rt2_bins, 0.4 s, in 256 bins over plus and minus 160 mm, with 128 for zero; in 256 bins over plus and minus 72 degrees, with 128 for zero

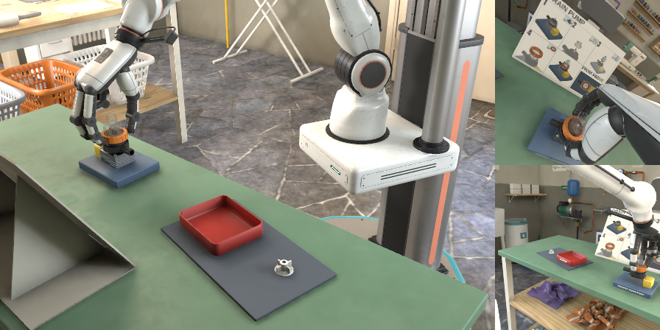R 700 -1 878, -1 1 -100, 94 33 -1, 58, tips 21 27 176, 33 106 178, 9 106 178, -14 58 90, -30 55 84. Camera 798 1101 1355, -31 -82 -47, -93 36 -2

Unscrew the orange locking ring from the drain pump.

0 128 128 129 128 128 95 146 128 128 128 128 128 128 128 128 128 128 127 131 127 128 129
